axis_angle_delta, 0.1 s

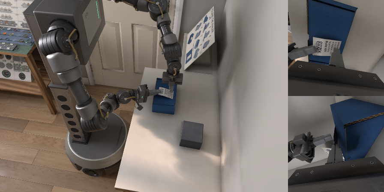R 474 -39 95, 89 43 -13, -14 -1 -99, 0. L 548 -26 111, 3 0 -100, 100 0 3, 0. Base. Camera 542 -981 1156, -10 64 -76, 99 16 0

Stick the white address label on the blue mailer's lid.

right position: 0.1 -0.1 -0.5; rotation: -0.26 0.95 0.18 0.1; gripper: 0.0
left position: -0.2 -0.5 -1.8; rotation: -0.16 -0.98 0.10 0.2; gripper: 0.0
base: 0.0 0.0 0.0
